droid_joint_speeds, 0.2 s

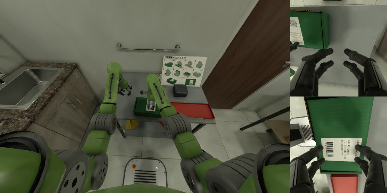R joints -19 12 64 22 45 -125 68, 553 -26 901, -5 1 -100, 100 -7 -5, 79, tips 19 -46 147, 18 49 147, -18 51 147, -18 -46 147. L joints 1 7 67 40 56 -134 -41, 603 182 977, 13 -10 -99, 2 99 -10, 26, tips 18 21 146, 18 -21 147, -18 -21 147, -18 21 147. Torso joints 733. Base. Camera 109 4 1572, 61 3 -79, 5 -100 0

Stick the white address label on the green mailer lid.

[-0.05, -0.17, -0.04, 0.22, -0.27, 0.28, -0.07, 0.39, 0.000, 0.000, 0.000, 0.000, 0.000, 0.000, 0.000, 0.000, 0.000, 0.000, 0.000, 0.000, 0.00, 0.04, -0.04, -0.02, -0.01, 0.02, -0.02, 0.80, 0.000, 0.000, 0.000, 0.000, 0.000, 0.000, 0.000, 0.000, 0.000, 0.000, 0.000, 0.000, 0.000, 0.000, 0.000, 0.00]
